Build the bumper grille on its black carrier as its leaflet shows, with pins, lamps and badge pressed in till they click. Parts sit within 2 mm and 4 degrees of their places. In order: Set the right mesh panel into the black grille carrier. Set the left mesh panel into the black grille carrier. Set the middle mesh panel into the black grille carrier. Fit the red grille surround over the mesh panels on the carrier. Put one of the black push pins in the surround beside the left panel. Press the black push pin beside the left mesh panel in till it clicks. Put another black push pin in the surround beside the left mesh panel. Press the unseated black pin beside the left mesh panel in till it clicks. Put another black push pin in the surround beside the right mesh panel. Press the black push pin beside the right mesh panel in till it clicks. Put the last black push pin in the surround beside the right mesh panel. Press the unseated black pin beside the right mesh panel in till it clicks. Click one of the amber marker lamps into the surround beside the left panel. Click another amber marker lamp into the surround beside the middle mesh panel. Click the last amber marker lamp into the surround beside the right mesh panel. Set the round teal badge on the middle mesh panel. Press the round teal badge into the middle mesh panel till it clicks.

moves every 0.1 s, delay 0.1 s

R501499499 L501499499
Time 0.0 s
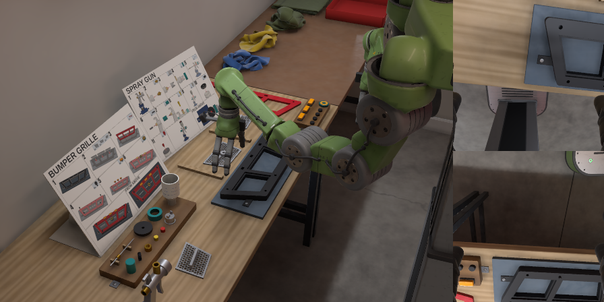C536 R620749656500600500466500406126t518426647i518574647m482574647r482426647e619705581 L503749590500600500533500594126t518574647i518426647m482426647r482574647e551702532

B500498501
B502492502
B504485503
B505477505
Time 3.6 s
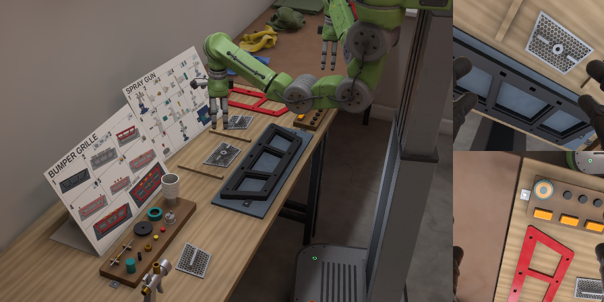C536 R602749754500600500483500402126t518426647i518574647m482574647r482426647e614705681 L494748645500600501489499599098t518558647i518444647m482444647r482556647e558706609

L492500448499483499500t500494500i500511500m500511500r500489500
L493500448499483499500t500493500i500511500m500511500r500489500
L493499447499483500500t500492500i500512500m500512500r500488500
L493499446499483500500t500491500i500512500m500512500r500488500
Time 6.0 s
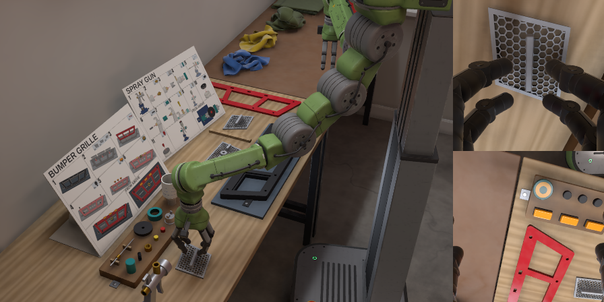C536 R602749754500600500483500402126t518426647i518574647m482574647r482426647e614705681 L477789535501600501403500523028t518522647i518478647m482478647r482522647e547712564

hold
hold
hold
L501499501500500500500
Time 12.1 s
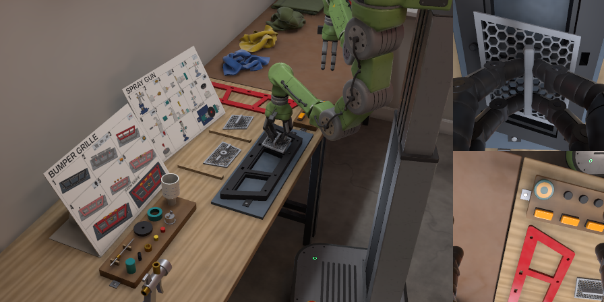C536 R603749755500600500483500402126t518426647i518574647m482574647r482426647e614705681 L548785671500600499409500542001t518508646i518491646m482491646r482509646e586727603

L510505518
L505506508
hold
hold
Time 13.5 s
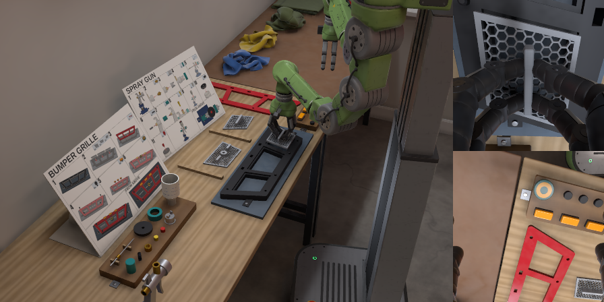C536 R602749755500600500483500402126t518426647i518574647m482574647r482426647e614705681 L552787678500600500409500542001t518508646i518491646m482491646r482509646e585726609

L499504499
L500503499501500500500
hold
hold
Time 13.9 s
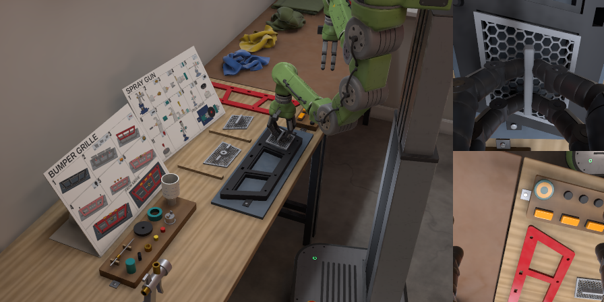C536 R603749755500600500483500402126t518426647i518574647m482574647r482426647e614705681 L551789679500600501410500543001t518508646i518491646m482491646r482509646e585726609

hold
L501500499
L501502499500500501500
L501503499
L501504499
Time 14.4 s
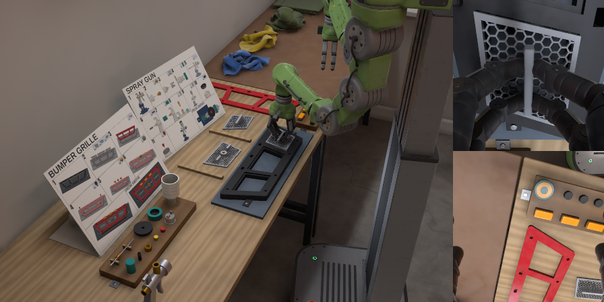C536 R603749755500600500483500402126t518426647i518574647m482574647r482426647e614705681 L552789678500600501410499543001t518508646i518491646m482491646r482509646e585727608

L500504499
L500504499
hold
hold
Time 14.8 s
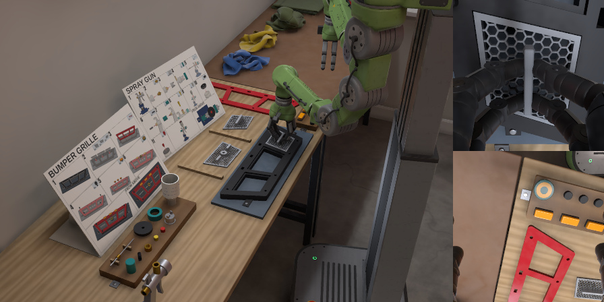C536 R603749755500600500483500402126t518426647i518574647m482574647r482426647e614705681 L551791679499600501410499543001t518508646i518491646m482491646r482509646e585727608

Rt500503500i500498500m500498500r500502500 L501500499t500482490i500526485m500527485r500473484
Rt500508500i500492500m500492500r500508500 L501499498t500494497i500510496m500510496r500490496
Rt500512500i500488500m500488500r500512500 Lt500501500i500499500m500499500r500501500
Rt500510500i500489500m500489500r500511500 L500499499t500501500i500499500m500499500r500501500
Rt500508500i500489500m500489500r500511500 Lt500501500i500499500m500499500r500501500
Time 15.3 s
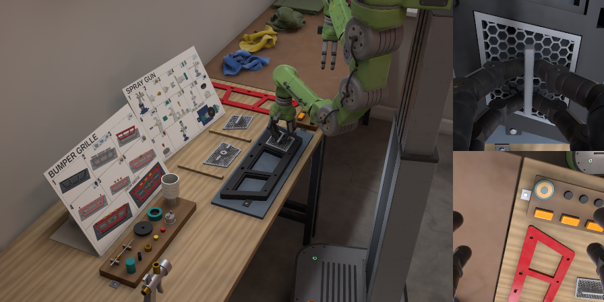C536 R603749755500600500483500402111t518437647i518563647m482563647r482437647e614705681 L552791678499600501410499543005t518510646i518489646m482489647r482510647e585727608

Rt500505500i500489500m500489500r500511500 Lt500502500i500498500m500499500r500501500
Rt500505500i500489500m500489500r500511500 L501499499t500505500i500495500m500494500r500506500
Rt500506500i500489500m500489500r500511500 Lt500511500i500488500m500487499r500513499
Rt500507500i500489500m500489500r500511500 Li500490500m500489500r500511500
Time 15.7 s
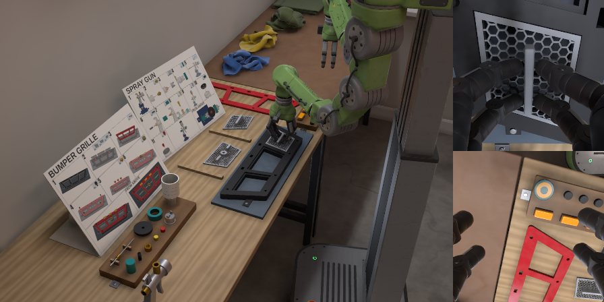C536 R603749755500600500483500402090t518445647i518550647m482550647r482450647e614705681 L552791679499600501410499543013t518514646i518486646m482486647r482514647e585727608

R498499499500499500500t500508500i500489500m500489500r500511500 Lm500493500r500507500
R487499500500495500500t500509500i500489500m500489500r500511500 Lm500498500r500502500
R473499501500490500500t500509500i500488500m500488500r500512500
R460500501500484500500t500509500i500488500m500488500r500512500 L500496499
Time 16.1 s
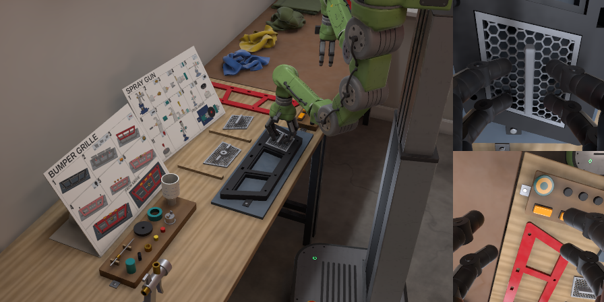C536 R598749755500600500488500401066t518455647i518537647m482537647r482463647e613705682 L552791678499600501410499543029t518522646i518477646m482477646r482523647e585727608

R452499500500481501500t500509500i500487500m500487500r500513500 L500493499
R449499497500480501500t500512499i500494499m500494499r500506499 L500489499
R448499495501479501500t500512499i500494499m500494499r500506499 L500484499
R449499492501478501500t500512500 L499479497
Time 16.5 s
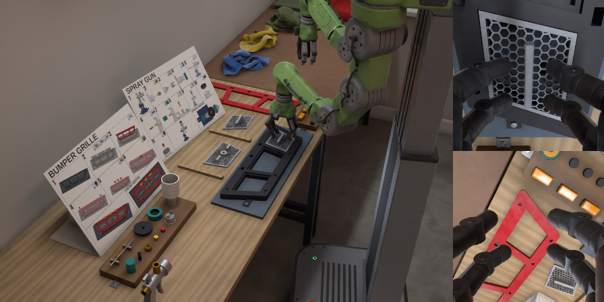C536 R577749755501600499516499401040t518468647i518525647m482525647r482475647e611705688 L551787679499600501410499543029t518522646i518477646m482477646r482523646e585727608

R450499489500478501500t500504499i500490498m500490498r500510498 L498477491
R451499485500479501500t500501500i500499500m500499500r500501500 L493479477
R451500482500478502500t500502500i500499500m500499500r500501500 L487483463
R452502479500478502500t500511497i500489496m500489496r500511496 L484488453
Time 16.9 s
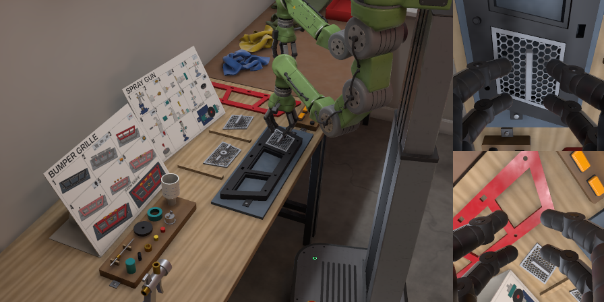C536 R555749751501600500547499412028t518475646i518519646m482519646r482481646e605705693 L549778672499600502410499543029t518523646i518477646m482477646r482523646e586726605

R454504476500478501500t500501501i500502501m500502501r500498501 L483492449
R456508474500479501500t500499501 L483495448
R458512473500479501500 L484497448
R461517472500480502500 L485498448
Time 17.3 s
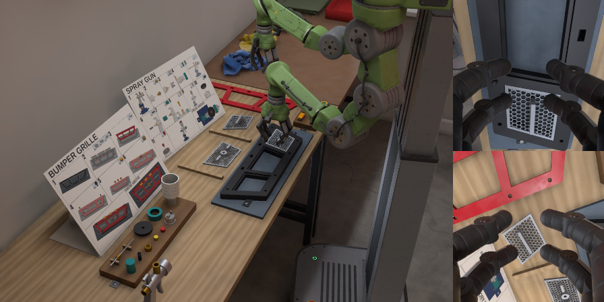C536 R535752740501600500573499432025t518478647i518520646m482520646r482480646e596705696 L541775650500600502410499543029t518523646i518477646m482477646r482523646e590727593

R465522471500482502500 L485498448
R470529472500484501500 L486499447
R474535474500485501500 L487500447
R479541478500488502500 L487501447
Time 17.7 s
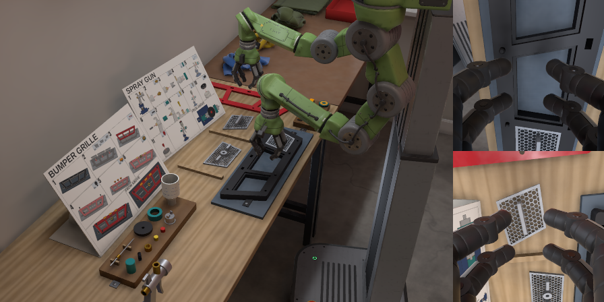C536 R520764728501600500589499454027t518478647i518521647m482521647r482479647e589708695 L535774628500600502410499543029t518523646i518477646m482477646r482523646e597726585

R485545483500492502500 L487500447
R491546489500495501500 L488500447498500500500
R495543494500497501500 L489500447
R499534497 L490500446
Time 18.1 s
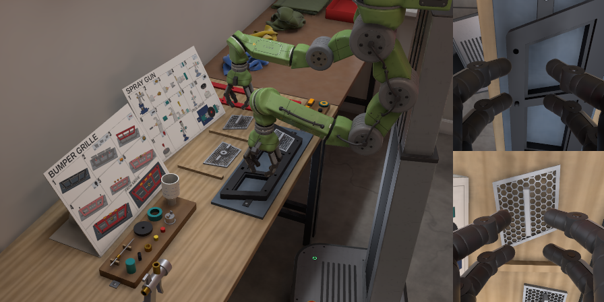C536 R514783722502600500593498465027t518478647i518521647m482521647r482478647e585714694 L529774605500600502410499543029t518523646i518477646m482477646r482523646e602725583

R501524499500500502500 L490500446
R501513499 L491501446
L492500446
L492500446
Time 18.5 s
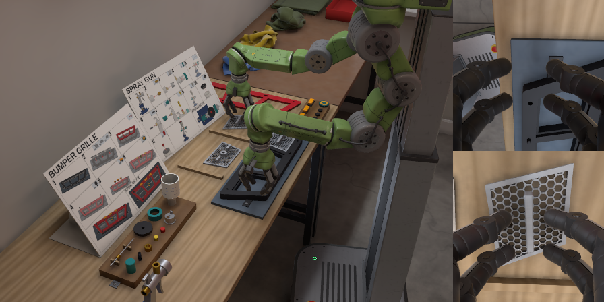C536 R513792721500600500594499465027t518478647i518521647m482521647r482479647e584717694 L525774582500600502410499543029t518523646i518477646m482477646r482523646e601724585

L493500446
L493500445
L494500445
L495500445
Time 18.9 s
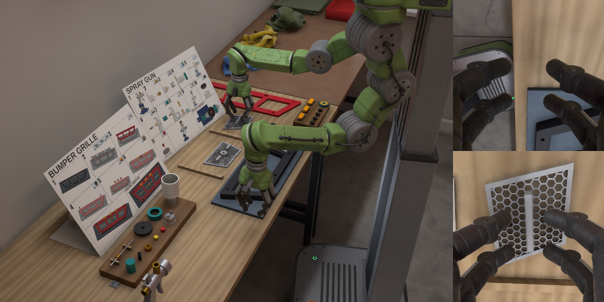C536 R513792721500600500594500465027t518478647i518521647m482521647r482479647e584717694 L521774559500600502410499543029t518523646i518477646m482477646r482523646e594723585

L495499446
L496499448
L497499452
L498499463
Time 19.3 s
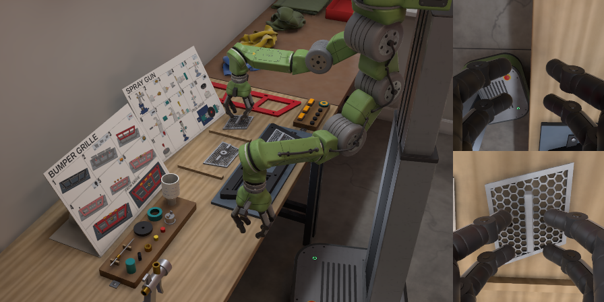C536 R513792721500600500594500465027t518478647i518521647m482521647r482479647e584717694 L519774536500600502410499543029t518523646i518477646m482477646r482523646e584722578

L499499474498500500500
L500500487
hold
L501499500
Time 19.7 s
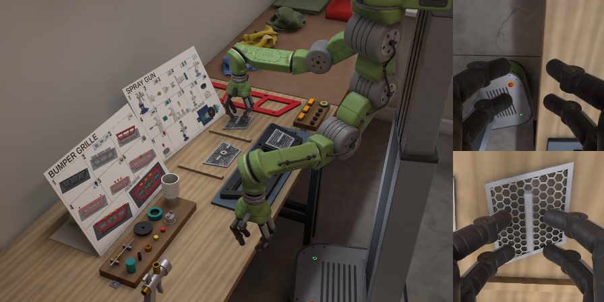C536 R513792721500600500594500465027t518478647i518521647m482521647r482479647e584717694 L518774527500600500410500543029t518523646i518477646m482477646r482523646e580720573

hold
L501499500
hold
R501499500 L501499501
hold
R502499501
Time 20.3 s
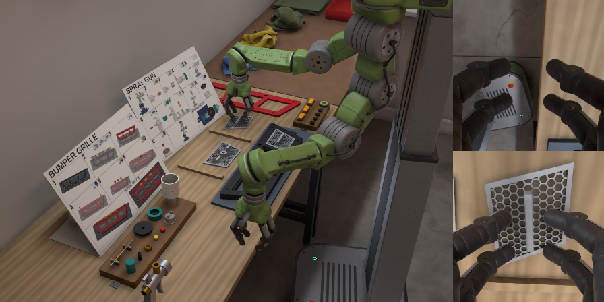C536 R513792721500600500594500465027t518478647i518521647m482521647r482479647e584717694 L518774527500600500410500543029t518523646i518477646m482477646r482523646e580720573

hold
hold
hold
R501507499500499500500
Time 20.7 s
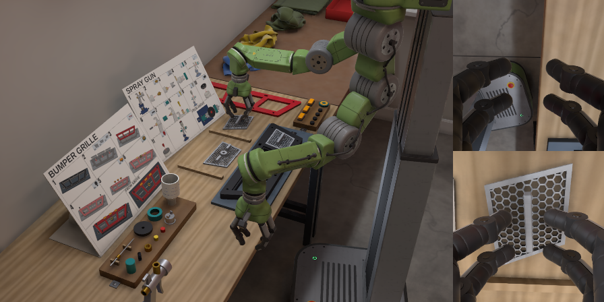C536 R513792721500600500594500465027t518478647i518521647m482521647r482479647e585717694 L519774527500600500410500543029t518523646i518477646m482477646r482523646e580720573

R500513498
R501514499
R501512500
R501507500
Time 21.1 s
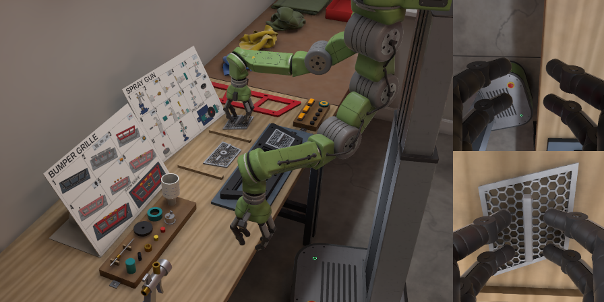C536 R513796721500600500594500466027t518478647i518521647m482521647r482479647e584718694 L518774527500600500410500543029t518523646i518477646m482477646r482523646e580720573

hold
hold
Rr500499500
Ri500501500
Rt500505500i500495500m500495500r500505500
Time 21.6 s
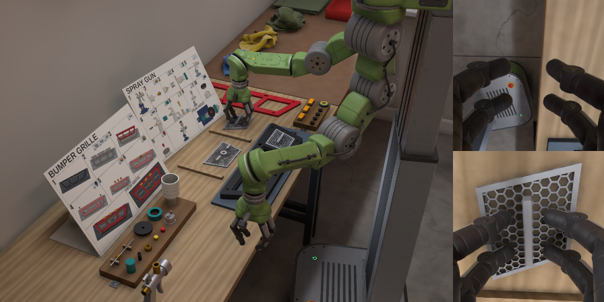C536 R513798721500600500594500466027t518478647i518521647m482521647r482478647e584719694 L519774527500600500410500543029t518523646i518477646m482477646r482523646e580720573

hold
Rt500505500i500495500m500494500r500505500
Rt500505500i500494500m500494500r500505500
Rt500505500i500495500m500495500r500505500
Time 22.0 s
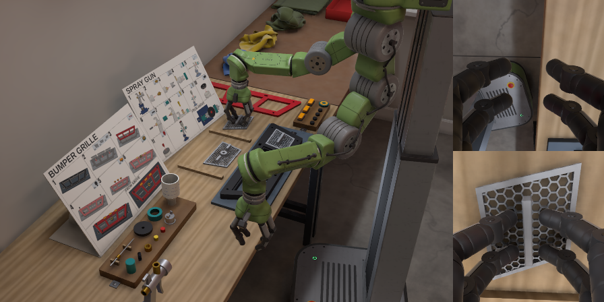C536 R513798721500600500594500466017t518484647i518517647m482516647r482483647e584719694 L519774527500600500410500543029t518523646i518477646m482477646r482523646e580720573

Rt500505500i500495500m500494500r500505500
Rt500505500i500494500m500494500r500505500
Rt500505500i500495500m500494500r500505500
Rt500500499i500494500m500499500r500506500
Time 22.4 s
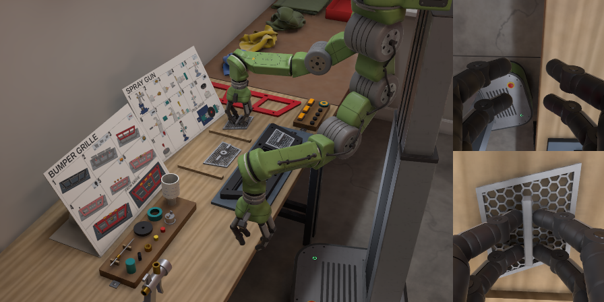C536 R513798721500600500594500466006t518489647i518511647m482511647r482488647e584719694 L519774527500600500410500543029t518523646i518477646m482477646r482523646e580720573

Rt500506497i500491496m500491496r500508496
Rt500516492i500478488m500477488r500521488
Rt500525487i500468479m500466478r500532479
R501493498t500526486i500467478m500465477r500534478
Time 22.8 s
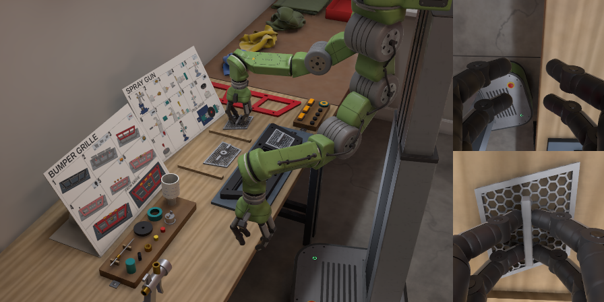C536 R513798721500600500594500466002t518490646i518508646m482509646r482490646e584719694 L519774527500600500410500543029t518523646i518477646m482477646r482523646e580721573

R501482494e504494497 Le500501500
R502475482t500524486i500467478e507493492 Le500502500
R504476466
R505483454500501500500
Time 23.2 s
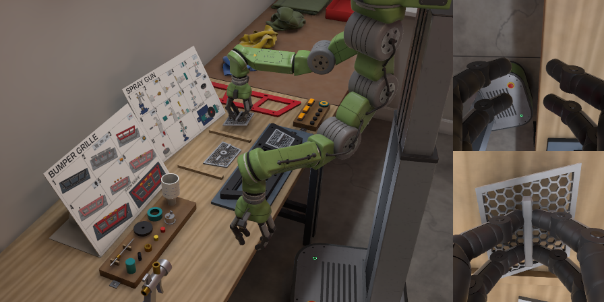C536 R513792717500600500594500466001t518491646i518508646m482508646r482491646e586717692 L518774527500600500410500543029t518523646i518477646m482477646r482523646e580721573

R505488449
R505492447499502500500
R505494447
R505496447499501499500
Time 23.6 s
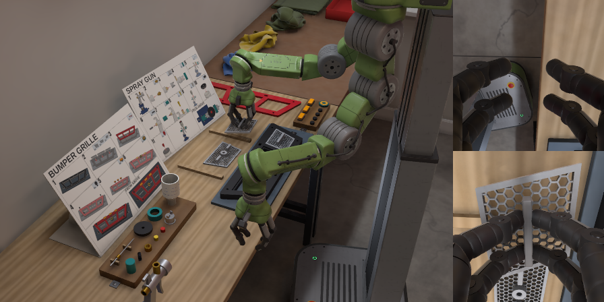C536 R516786693499600501593501464001t518491646i518508646m482508646r482491646e592718685 L519774527500600500410500543029t518523646i518477646m482477646r482523646e580721573

R505497447499501499500
R505498447499502500500
R505499447
R505499447499501500500
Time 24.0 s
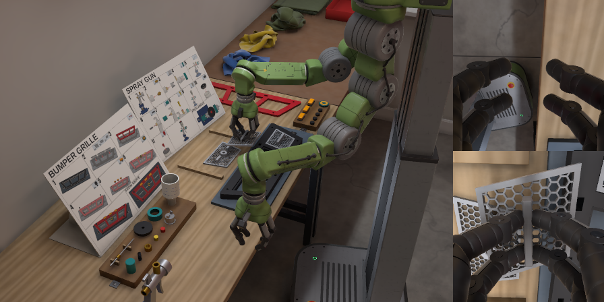C536 R517785673500600501592500462001t518491646i518508646m482508646r482491646e594718681 L518774527500600500410500543029t518523646i518477646m482477646r482523646e580721573

R505500448499501500500
R505499448499501500500
R505499448499501500500
R505499448499501500500
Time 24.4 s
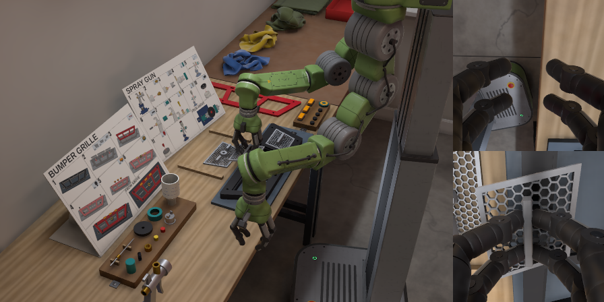C536 R519784646500600501592500460001t518491646i518508646m482508646r482491646e592718675 L518774527500600500410500543029t518523646i518477646m482477646r482523646e580721573

R505500447499502500500
R505499449
R505499454
R504501466499501500500
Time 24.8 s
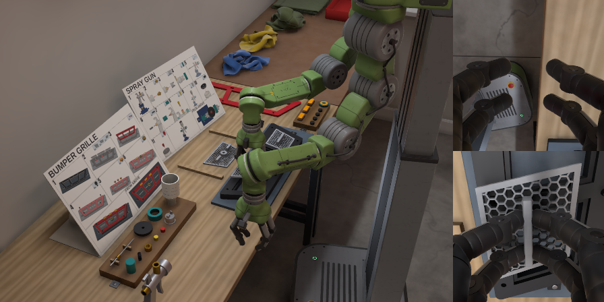C536 R521785624500600501591500458001t518491646i518508646m482508646r482491646e587717666 L518774527500600500410500543029t518523646i518477646m482477646r482523646e580721573

R502506480
R501506492
R501503499
R502500501
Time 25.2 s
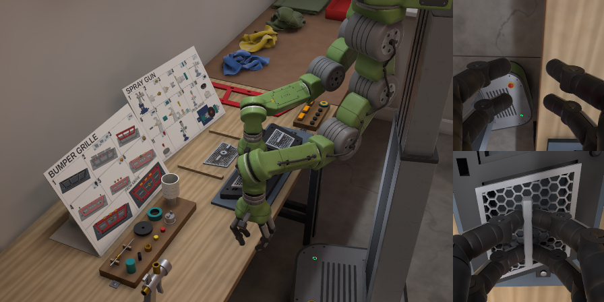C536 R522787616500600501591500458001t518491646i518508646m482508646r482491646e584716661 L518774527500600500410500543029t518523646i518477646m482477646r482523646e580721573

hold
hold
R501501500499500500500
R501504501
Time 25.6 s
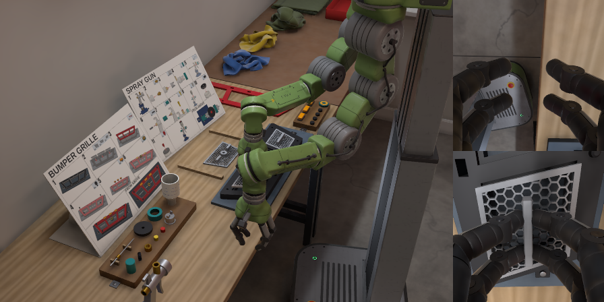C536 R522787616500600500591500458001t518491646i518508646m482508646r482491646e584716661 L519774527500600500410500543029t518523646i518477646m482477646r482523646e580721573

R501505501
R501504501
Ri500466477m500466478
hold
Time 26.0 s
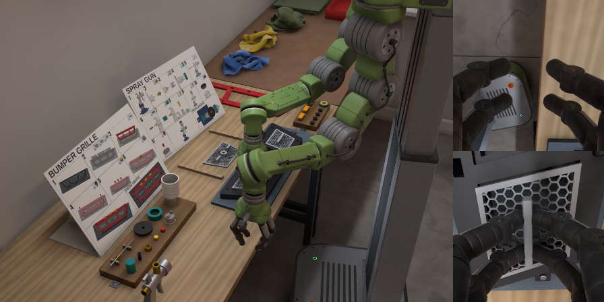C536 R522789616500600500591499458001t518491646i518508646m482508646r482491646e584717661 L518774527500600500410500543029t518523646i518477646m482477646r482523646e580721573

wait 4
R501499502
hold
hold
hold
R502501500
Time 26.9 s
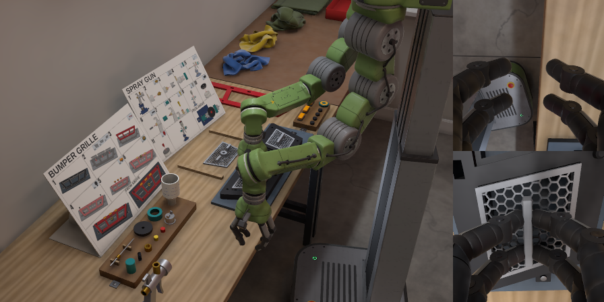C536 R522789616500600500591499458001t518491646i518508646m482508646r482491646e584717661 L518774527500600500410500543029t518523646i518477646m482477646r482523646e580721573

R502502500500500499500
R502503500
R501503501
R501504501
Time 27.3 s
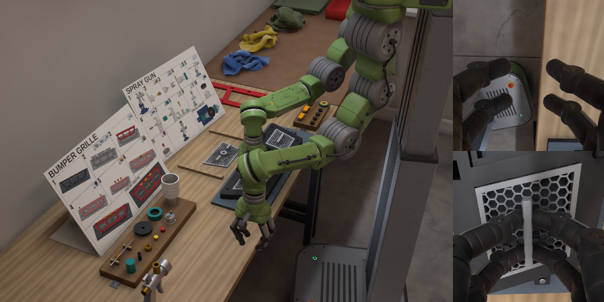C536 R522790616501600500591499458001t518491646i518508646m482508646r482491646e584717661 L518774527500600500410500543029t518523646i518477646m482477646r482523646e580721573

R501504500
hold
hold
R502500501t500518490i500473484m500474485r500526486
R502499501t500506497i500490496m500490496r500509496
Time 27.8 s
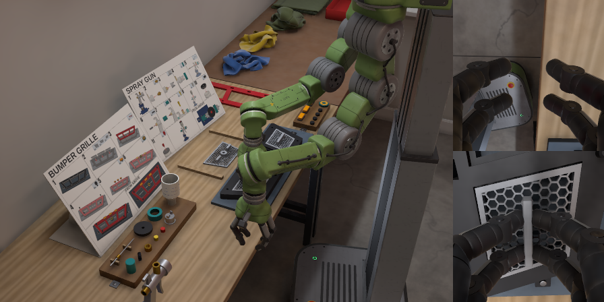C536 R522791616501600500591499458001t519491646i518508646m482508646r482491646e583717661 L519774527500600500410500543029t518523646i518477646m482477646r482523646e580721573

R501499501t500499500i500501500m500501500r500499500
R501499501t500499500i500501500m500501500r500499500
R501499501t500499500i500501500m500501500r500499500
R501499501t500498500i500501500m500501500r500499500
R501496501t500495500i500506500m500506500r500495500
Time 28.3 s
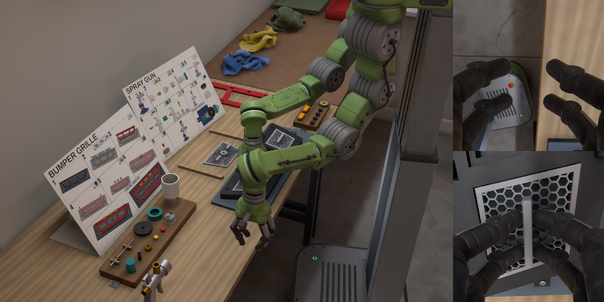C536 R522791616501600500591499458006t518488646i518511647m482511647r482488647e583717661 L519774527500600500410500543029t518523646i518477646m482477646r482523646e580721573

R501492501t500489500i500513500m500512500r500488500
R501488501t500485500i500516500m500516500r500484500
R501485501t500487500i500514500m500514500r500486500
R500482503r500492500
